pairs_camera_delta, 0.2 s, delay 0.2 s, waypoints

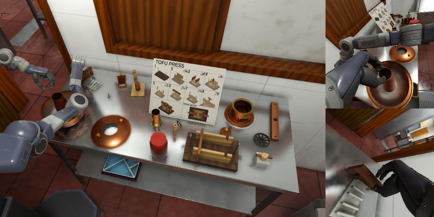R -542 -243 1576, 23 27 93, -86 -40 32, 21, tips 15 29 124, 24 65 125, 6 65 125, -10 40 66, -21 39 60. L -618 -114 1258, 19 84 51, -91 35 -23, 21, tips 15 -29 125, 23 -65 126, 6 -65 125, -10 -40 66, -22 -39 59. Base. Camera 1179, -2 -61 -79

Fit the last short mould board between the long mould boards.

R: position x=+0 y=+11 z=+14 grip=+1 thumb thumb_x=+0 thumb_y=+0 thumb_z=+0 index index_x=+0 index_y=+0 index_z=+0 middle middle_x=-1 middle_y=+0 middle_z=+0 ring ring_x=+0 ring_y=+0 ring_z=+0 little little_x=+0 little_y=+0 little_z=+0 | L: position x=+0 y=+1 z=+0 grip=+1 thumb thumb_x=+0 thumb_y=+0 thumb_z=+0 index index_x=+0 index_y=-1 index_z=+0 middle middle_x=+0 middle_y=-1 middle_z=+0 ring ring_x=+0 ring_y=+0 ring_z=+0 little little_x=+0 little_y=+0 little_z=+0 | base forward=+0 left=+0 turn_left=+0.0
